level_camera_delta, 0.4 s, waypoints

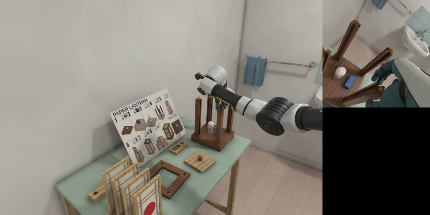R 279 469 974, 0 100 0, 66 0 75, 38, tips 15 20 124, 23 73 126, 6 73 126, -10 40 64, -22 40 56. Base. Camera 714, -2 43 90, 100 4 0

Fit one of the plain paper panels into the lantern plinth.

R500496500500500500499t500500500i500500500m500501500r500500502l500500503 B500500500
